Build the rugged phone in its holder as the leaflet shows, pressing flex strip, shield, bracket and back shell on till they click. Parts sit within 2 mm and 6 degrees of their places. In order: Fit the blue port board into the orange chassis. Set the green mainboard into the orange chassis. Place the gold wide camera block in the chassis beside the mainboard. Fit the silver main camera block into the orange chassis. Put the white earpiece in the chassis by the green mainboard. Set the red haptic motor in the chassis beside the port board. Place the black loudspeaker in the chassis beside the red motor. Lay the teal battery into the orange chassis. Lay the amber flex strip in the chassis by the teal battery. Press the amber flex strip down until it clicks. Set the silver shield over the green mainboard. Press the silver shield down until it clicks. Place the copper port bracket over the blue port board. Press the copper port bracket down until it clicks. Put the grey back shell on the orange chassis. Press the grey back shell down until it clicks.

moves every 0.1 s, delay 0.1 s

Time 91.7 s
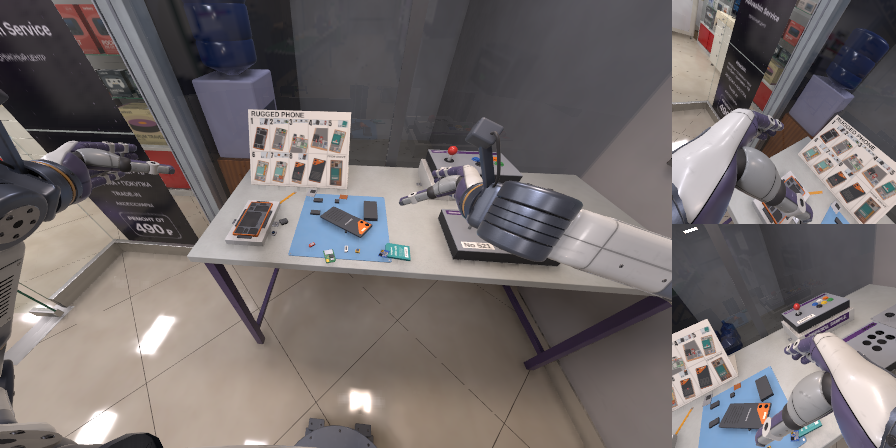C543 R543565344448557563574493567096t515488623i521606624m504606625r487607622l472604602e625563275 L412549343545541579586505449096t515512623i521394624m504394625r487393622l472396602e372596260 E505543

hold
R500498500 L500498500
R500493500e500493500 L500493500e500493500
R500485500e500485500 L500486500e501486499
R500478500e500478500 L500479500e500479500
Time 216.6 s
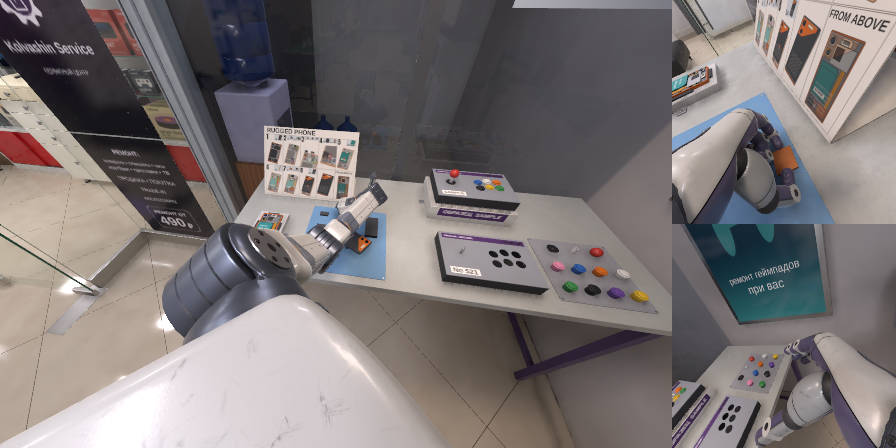C546 R617564265518557580598493482096t515488623i521606624m504606625r487607622l472604602e613562158 L512669429509594533597500474015t517475607i517433608m507456570r491460562l479460555e488614336 E557546

L500500500m500500497r500500497l500500498
L500498500
L500494500m500500497r499499498l500499498
L500482500
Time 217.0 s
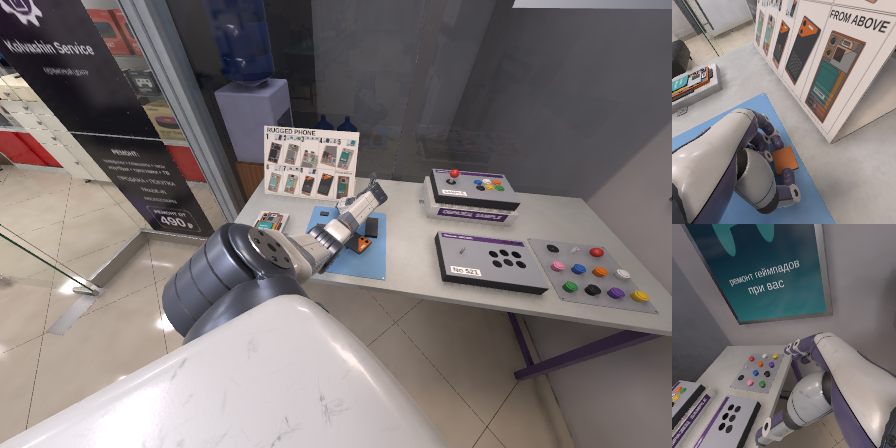C546 R617564265518557580598493482096t515488623i521606624m504606625r487607622l472604602e613562157 L512668429509594533597500474015t517475607i518433608m507456566r490460559l479460553e488614336 E557546

L497472499
L484470492m500499499r500499499
L470475483500499500500e463514490
L459485475
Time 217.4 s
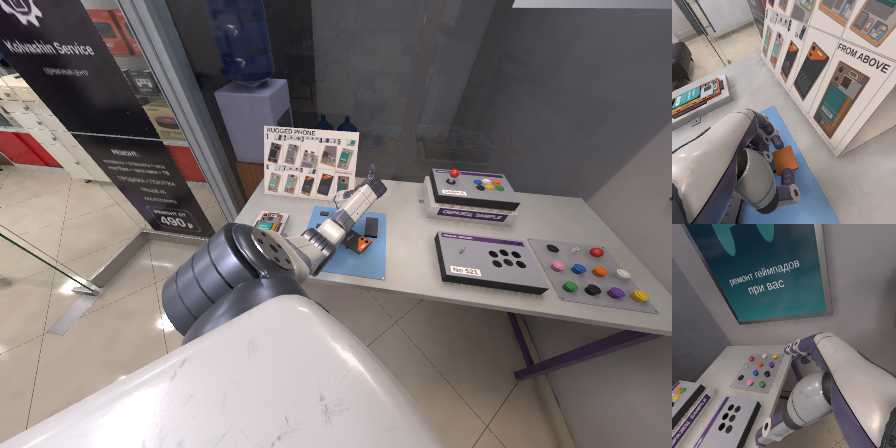C546 R617564265518557580598493483096t515488623i521606624m504606625r487607622l472604602e613562157 L506656425509594533597500474016t517475607i518433608m507456564r490459558l479459552e479618334 E557546

L455495473500498500500
L452500472
L453501472500498501500
L453501472500498501500e457509474
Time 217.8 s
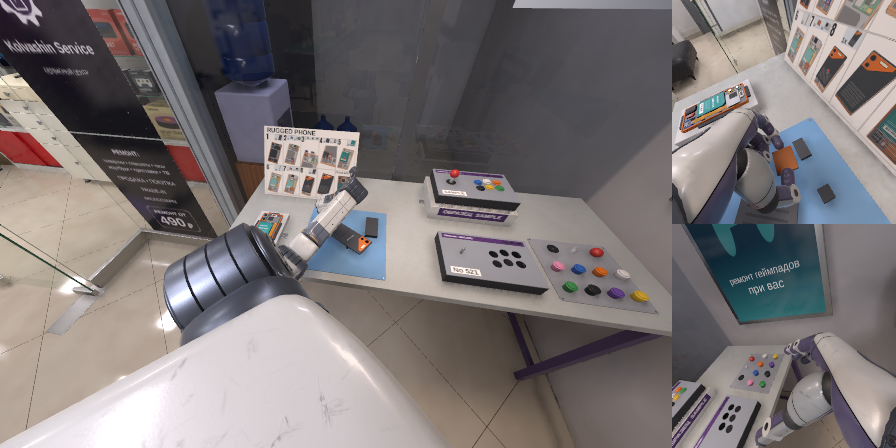C546 R617564265518557580598493483096t515488623i521606624m504606625r487607622l472604602e613562157 L487655414508594534597500476016t517475607i518433608m507455564r490459558l479459552e461625324 E557546

L453501471500498501500e458506473
L453500472500498500500e460504472
L453500472499498500500e463503469
L453500472500498501500e465500468
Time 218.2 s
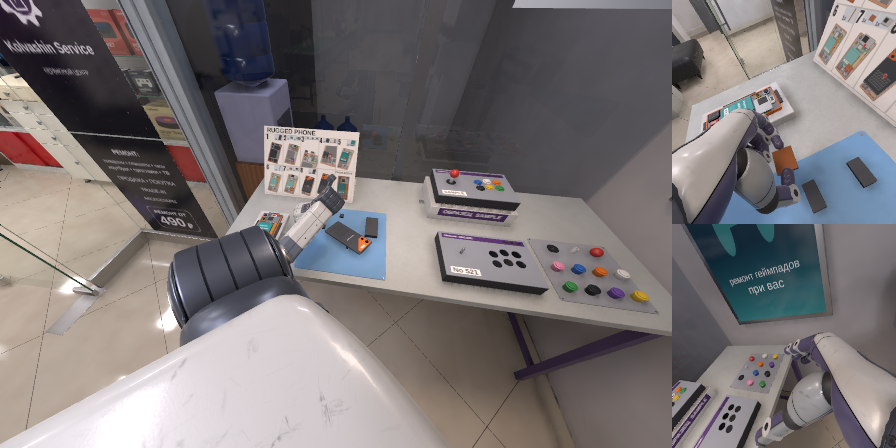C546 R617564265518557580598493483096t515488623i521606624m504606625r487607622l472604602e613562157 L467655402507594534598501479016t517475607i518433608m507455564r490459558l479459552e444627312 E557546

L453500472500498501500e467498466
L453501472500498501500e469497465
L453500472500498500500e471495464
L453501472500498500500e473493463
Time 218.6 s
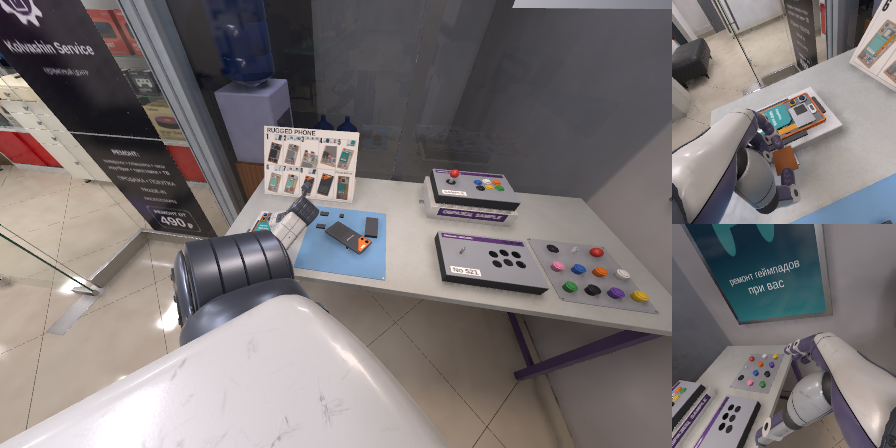C546 R617564265518557580598493483096t515488623i521606624m504606625r487607622l472604602e613562157 L445655389505594534598501482016t517475607i518433608m507455564r490459558l479459552e430625297 E557546

L455503473500498501500e476492463
L465510479500498501500e485495470
L478516487e493497479
L490514494
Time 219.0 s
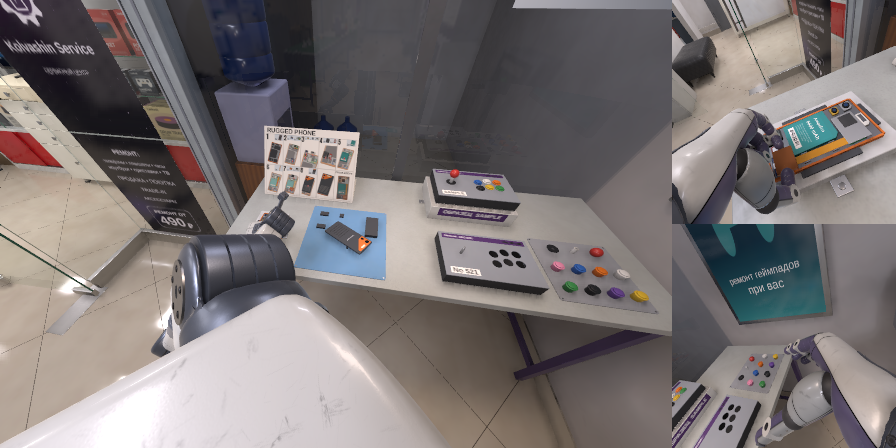C546 R617564265518557580598493482096t515488623i521606624m504606625r487607622l472604602e614562158 L433659382504594534599502484016t517475607i518433608m507455564r490459558l479459552e424623285 E557546

Lt501496498r500499499
hold
L500500500
hold
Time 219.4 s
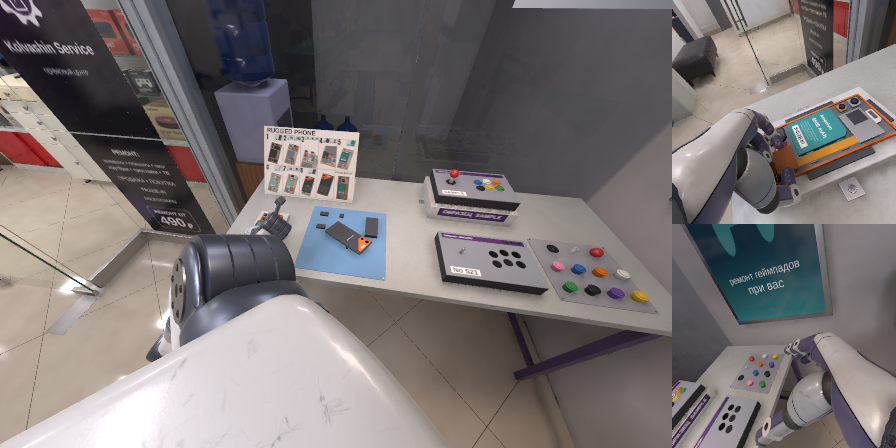C546 R617564265518557580598493482096t515488623i521606624m504606625r487607622l472604602e613562157 L432660381504594534599502484016t518475607i518433608m507455564r490458557l479459552e423623284 E557546

hold
L500502499501500499500
L500504499501500498500
L499505499
L499504499
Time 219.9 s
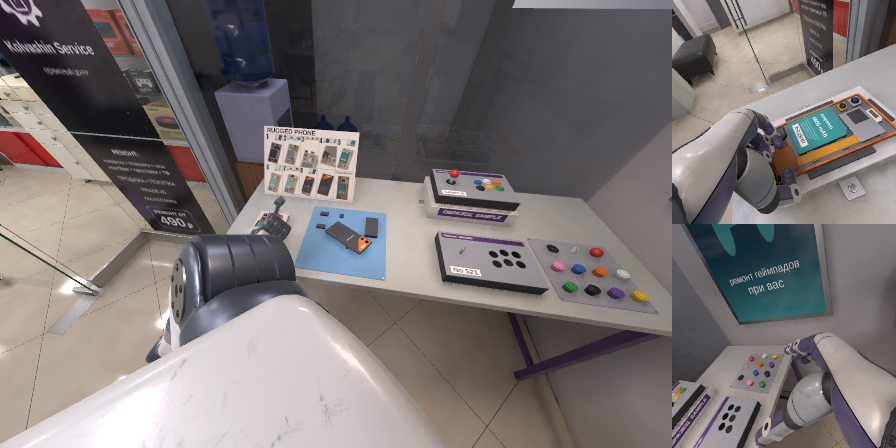C546 R617564265518557580598493482096t515488623i521606624m504606625r487607622l472604602e613562158 L432661381505593535599501484016t518475607i518433608m507455564r490458557l479459552e424623282 E557546

hold
Lt500498499i500504499
Lt500499500i500501500
Lt500501500i500499500
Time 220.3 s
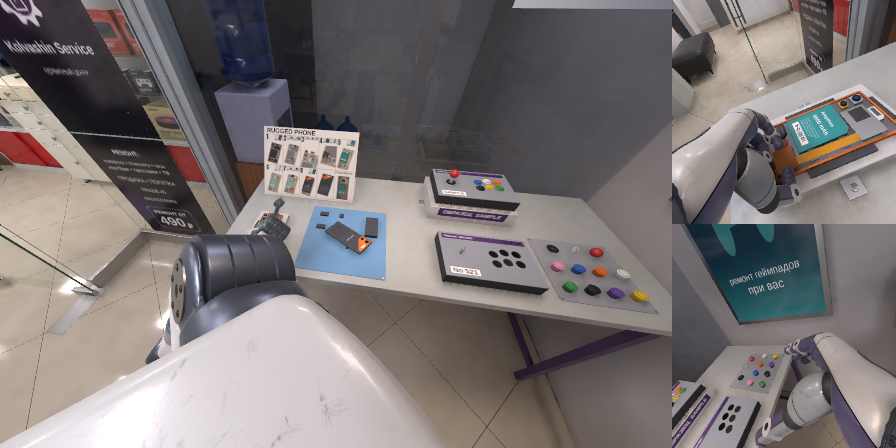C546 R617564265518557580598493482096t515488623i521606624m504606625r487607622l472604602e613562157 L432662381505594535599500484016t518475607i517433608m507455564r490458557l479459552e424623282 E557546

Lt499503501i500497500
Lt500503500
Lt499502500m500501504r500501502l500501502
Li500499499m500500506r500503504l500500503
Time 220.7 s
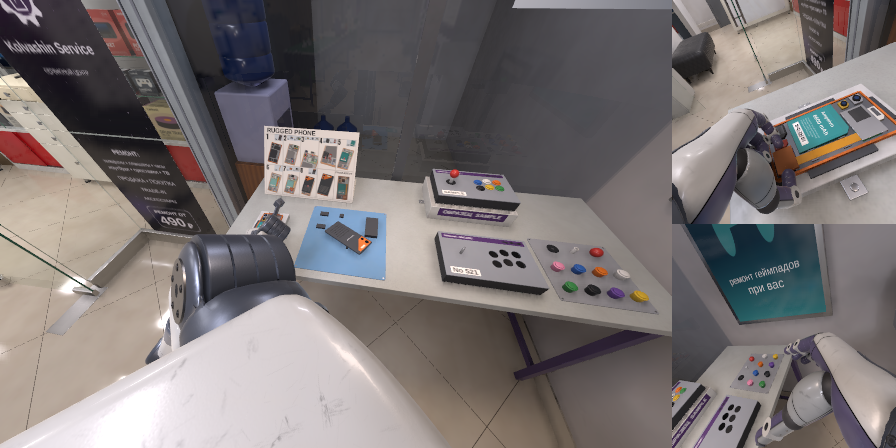C546 R617564265518557580598493482096t515488623i521606624m504606625r487607622l472604602e613562158 L432662381505594535599500484020t518477607i517430608m507455564r490458557l479459552e424623282 E557546

Lm500500506r500501506l500501503
Lm500500506
Lr500500502l500500502
Lr500500502l500500502
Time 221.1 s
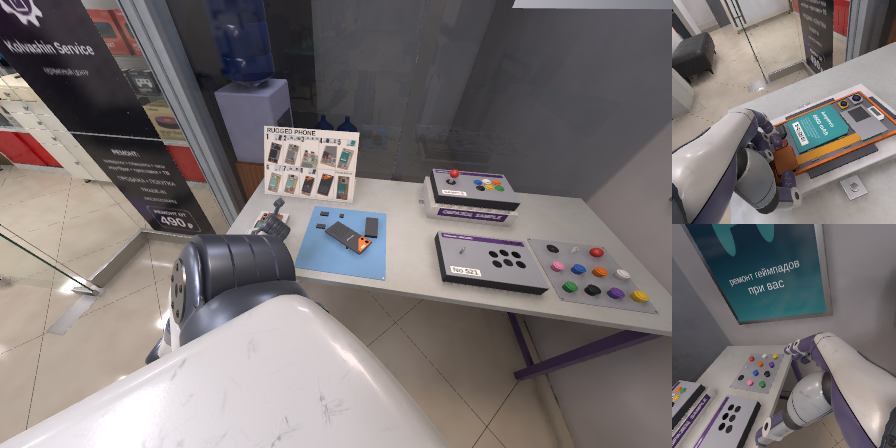C546 R617564265518557580598493482096t515488623i521606624m504606625r487607622l472604602e613562158 L432662381505594535599500484020t517478607i517429607m507456572r490460563l478460556e424623282 E557546

Lr500500502
L500498500l500500502
L501494500r500500502
L503487498499500498500l500500501
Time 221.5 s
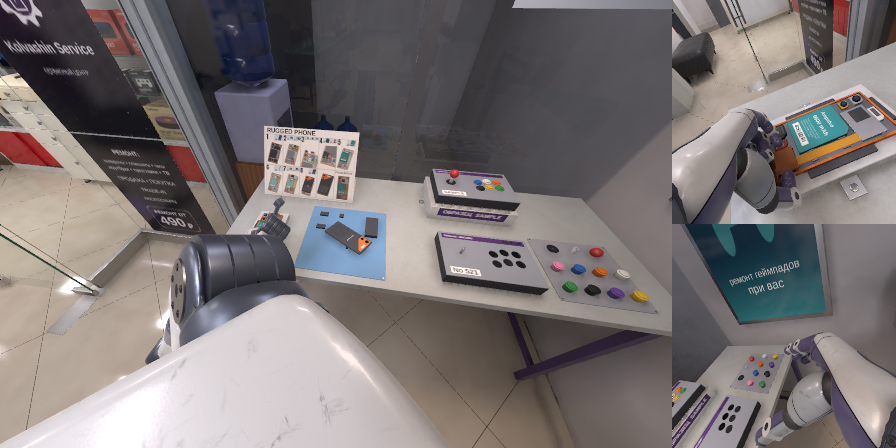C546 R617564265518557580598493482096t515488623i521606624m504606625r487607622l472604602e613562158 L432661381505593535599500484020t517478607i517429607m507456574r490460565l478460558e424623282 E557546

L505482495498500497500t500501499i499498500l501501501
L505486496
L503494498499500499500t500501500
hold
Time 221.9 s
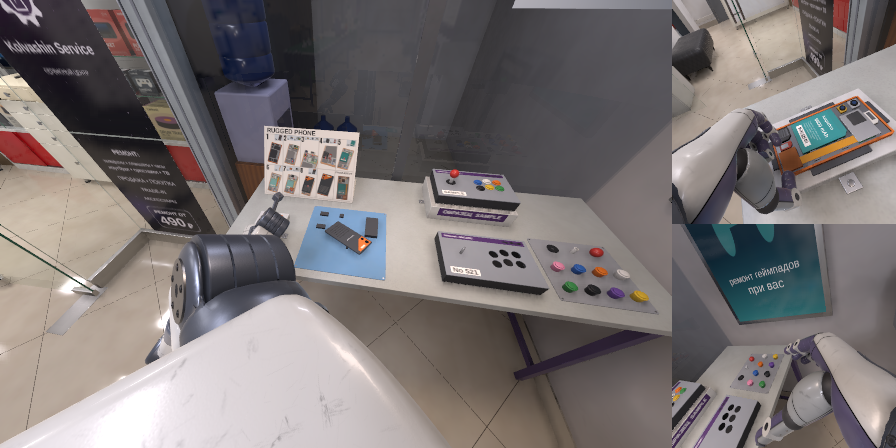C546 R617564265518557580598493482096t515488623i521606624m504606625r487607622l472604602e613562158 L434656379508594533599497484022t517479606i517428607m507456574r490460566l479461559e423623283 E557546

hold
hold
hold
L497506503500499501500t500498500i500502500
L495513505501499503500t500495499i501504499m500500498r500500497l500500498e499500503
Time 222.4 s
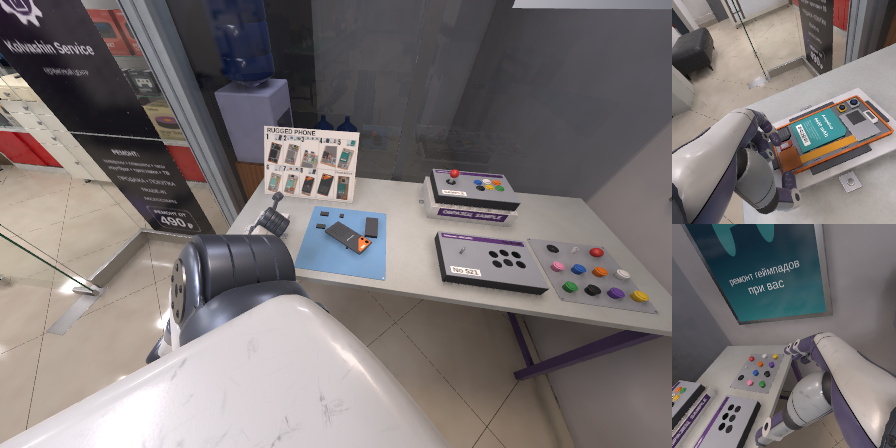C546 R617564265518557580598493482096t515488623i521606624m504606625r487607622l472604602e613562158 L433657380508594533599497485021t517478607i517428607m507456574r490460566l479461559e424623283 E557546

L496516505t500498500i500501500m500500501r499500500l500501500
L498514502t500501500l500500501
L500508501t500502500r500500501
hold
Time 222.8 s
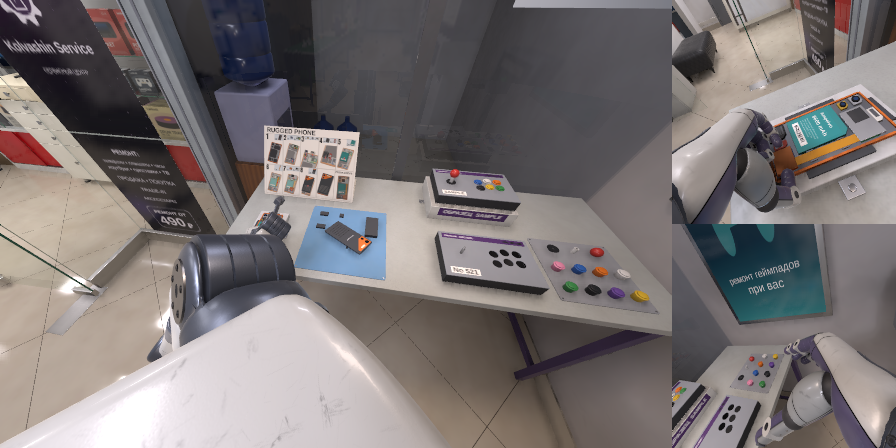C546 R617564265518557580598493482096t515488623i521606624m504606625r487607622l472604602e613562158 L432662381505594534599500485020t517477606i517429607m507456574r490460566l479461560e424624283 E557546

hold
Lt500495500i500505500
hold
Li501505500
Lt500501500i500501500
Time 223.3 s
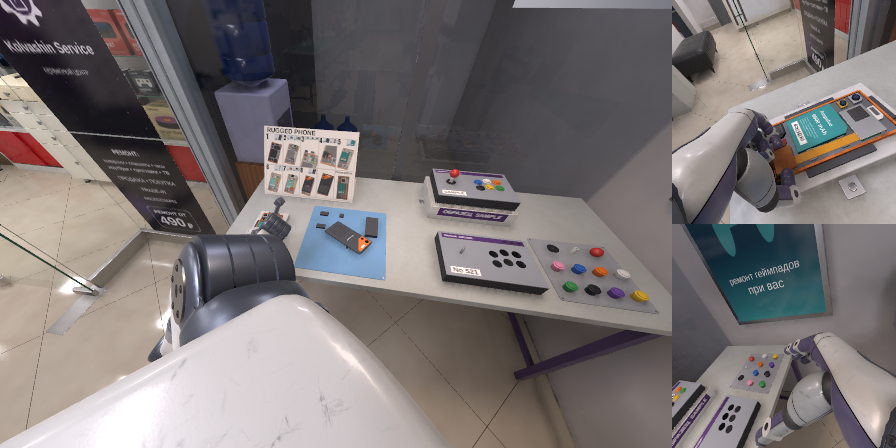C546 R617564265518557580598493482096t515488623i521606624m504606625r487607622l472604602e613562158 L432662381505594534599500485015t517474607i517432608m507456575r490460566l479461560e424624283 E557546

Lt500500499i500503499m500500499l500500499
Lt500498498i500504498m500500497r500500497l500500497
Lt500498499i501504498l501500497
Lt501496499i501505498m500500497r500500497
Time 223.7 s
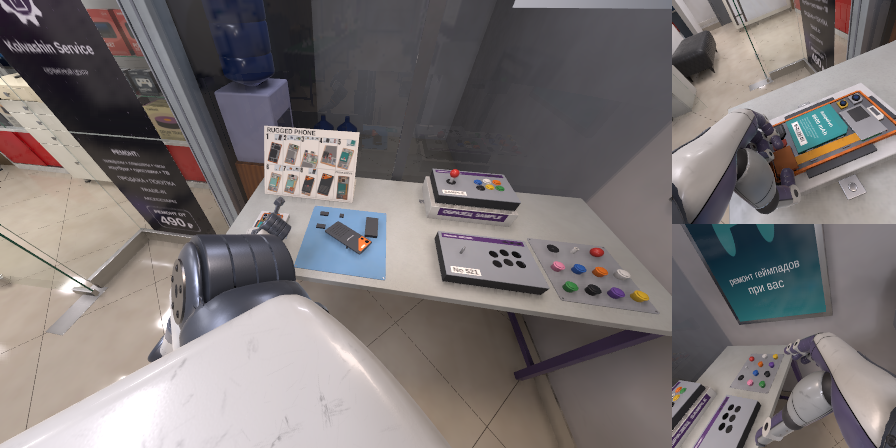C546 R617564265518557580598493482096t515488623i521606624m504606625r487607622l472604602e613562158 L432662381505594534599500485015t517475606i517432608m507456572r490460564l479461557e424624283 E557546

Lt500497499m500500497r500500497l501499498
Lm500500497l500500498
Lm500500497r500500497l500500498
L500499500m500500497r500500497l500500498
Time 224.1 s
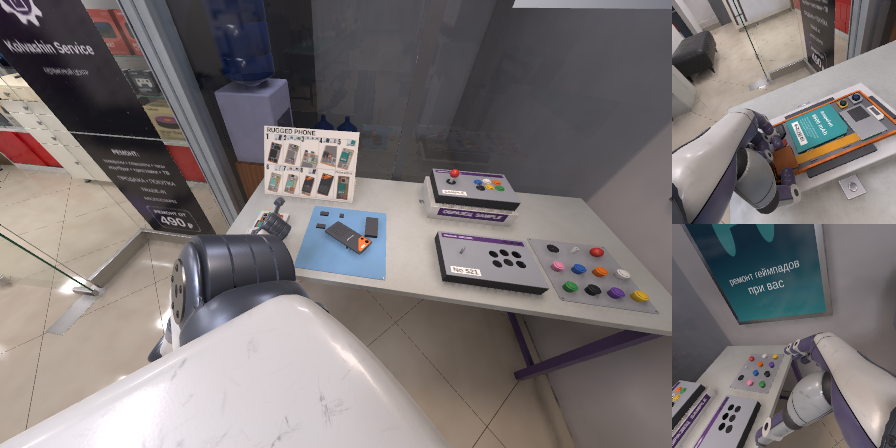C546 R617564265518557580598493482096t515488623i521606624m504606625r487607622l472604602e613562158 L432662381505594534599500485015t517475606i517432608m507456569r490460561l479460555e424624283 E557546

L500497500
L500495500500501500500m500500497r500499498l500499498
L500495500501503501500
L499497499503504501500
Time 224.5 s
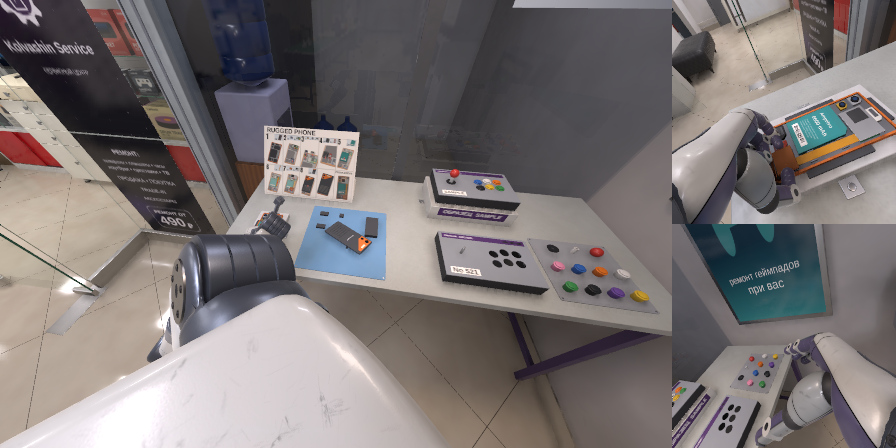C546 R617564265518557580598493482096t515488623i521606624m504606625r487607622l472604602e613562158 L432660381506594534599500483015t517475607i517432608m507456565r491459558l479459553e423623283 E557546

Lr499498499l500499499
L499500500501502500500
L500500501
hold
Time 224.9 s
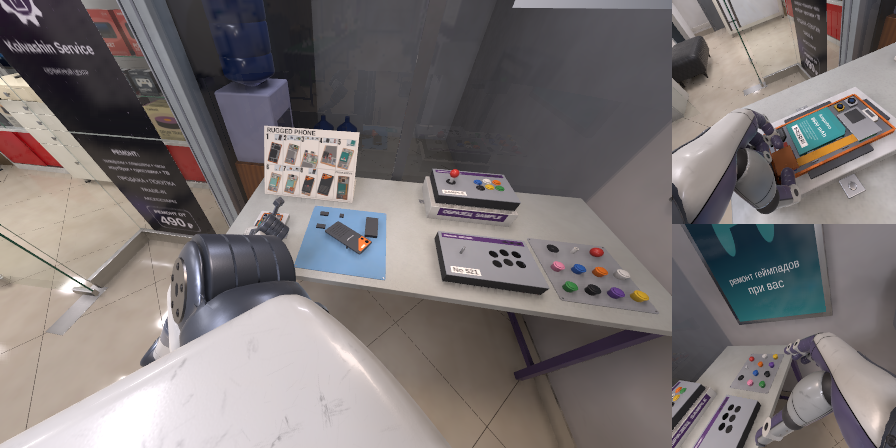C546 R617564265518557580598493482096t515488623i521606624m504606625r487607622l472604602e613562158 L432660381507593536598501480015t517475607i517433608m507456565r490458557l478458552e422622281 E557546

hold
hold
L500501499504499498500
L500502499506498496500
L500503499505499496500
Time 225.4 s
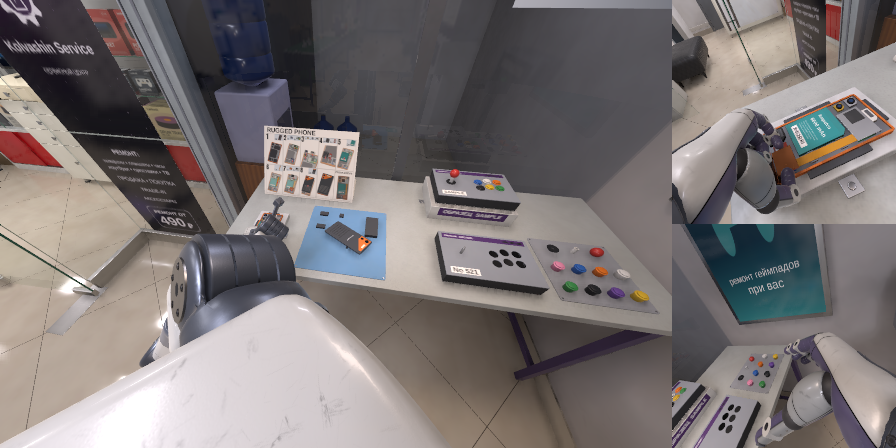C546 R617564265518557580598493482096t515488623i521606624m504606625r487607622l472604602e613562157 L432660381508592539598500481015t517475607i517433608m507456565r490458557l478458552e423623279 E557546

L500503500
L499503500
Li501504499
Lt500499500i500501500
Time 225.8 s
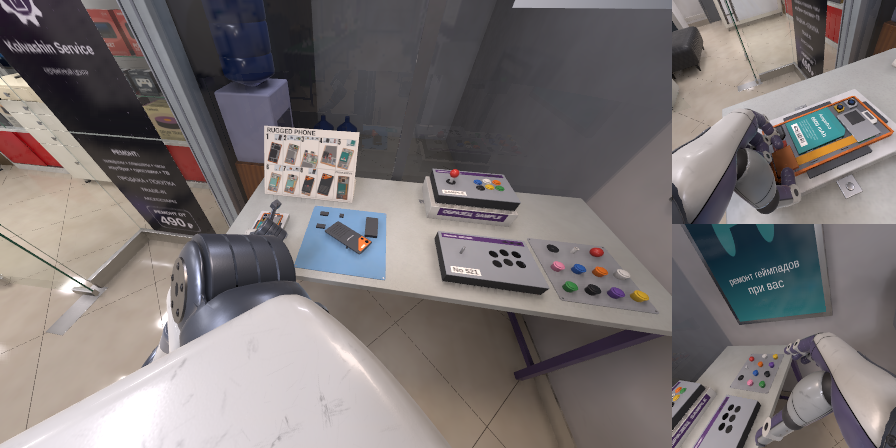C546 R617564265518557580598493482096t515488623i521606624m504606625r487607622l472604602e613562158 L432661381510590542598498481015t517475607i517433608m507456565r490458557l478458552e423623278 E557546

Lt500501500i500499500
Lt500504501i500497500
hold
Lt500502500i500497500m500500504r500502502l500501502
